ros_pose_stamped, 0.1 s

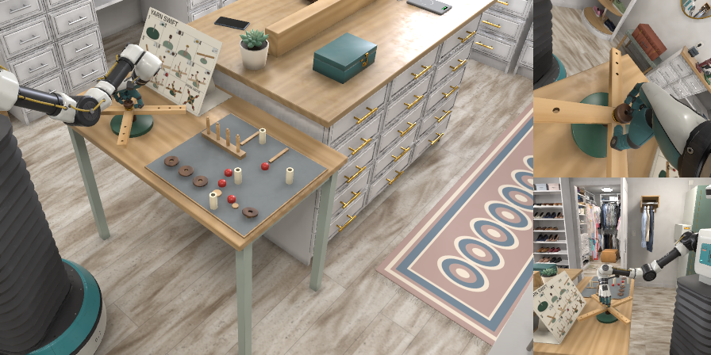R 519 -328 884, 0 0 -100, 16 99 0, 29, tips 16 16 107, 16 78 108, 6 43 73, -10 40 66, -21 39 60. Base. Camera -996 -1147 2088, 71 14 -69, 21 -98 2
pose: {position: {x: 0.5186, y: -0.3283, z: 0.8843}, orientation: {x: 0.083, y: 0.997, z: -0.001, w: 0.002}}
gripper: {position: 0.0290}
thumb: {thumb_x: 0.0162, thumb_y: 0.0164, thumb_z: 0.1068}
index: {index_x: 0.0159, index_y: 0.0775, index_z: 0.1076}
middle: {middle_x: 0.0058, middle_y: 0.0434, middle_z: 0.0735}
ring: {ring_x: -0.0098, ring_y: 0.0397, ring_z: 0.0659}
little: {little_x: -0.0211, little_y: 0.0390, little_z: 0.0596}
base: {forward: 0.0000, left: 0.0000, turn_left: 0.000}

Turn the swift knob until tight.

pose: {position: {x: 0.5187, y: -0.3271, z: 0.8835}, orientation: {x: -0.059, y: 0.998, z: -0.001, w: -0.001}}
gripper: {position: 0.0288}
thumb: {thumb_x: 0.0158, thumb_y: 0.0165, thumb_z: 0.1067}
index: {index_x: 0.0160, index_y: 0.0777, index_z: 0.1078}
middle: {middle_x: 0.0058, middle_y: 0.0436, middle_z: 0.0751}
ring: {ring_x: -0.0099, ring_y: 0.0397, ring_z: 0.0658}
little: {little_x: -0.0209, little_y: 0.0389, little_z: 0.0596}
base: {forward: -0.0002, left: 0.0000, turn_left: 0.000}
